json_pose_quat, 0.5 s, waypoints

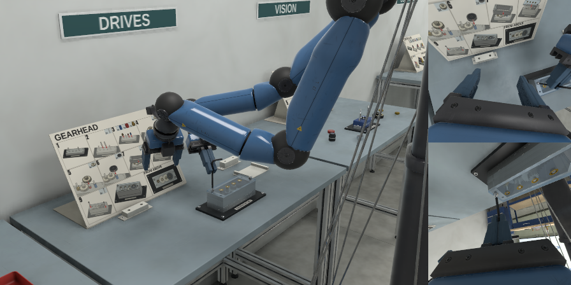R 488 59 138, -56 49 -67, -66 -75 0, 5. L 587 193 195, 37 -33 -87, -67 -74 0, 80. Base. Camera -66 1217 677, 40 -85 -33, -91 -42 -1
{"right": {"position": [0.488, 0.059, 0.138], "rotation": [0.145, -0.855, 0.322, 0.380], "gripper": 0.005}, "left": {"position": [0.587, 0.193, 0.195], "rotation": [0.092, 0.902, -0.346, 0.243], "gripper": 0.080}, "base": [0.000, 0.000, 0.000]}

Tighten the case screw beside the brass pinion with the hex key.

{"right": {"position": [0.490, 0.059, 0.134], "rotation": [0.140, -0.855, 0.319, 0.384], "gripper": 0.000}, "left": {"position": [0.587, 0.193, 0.194]}}
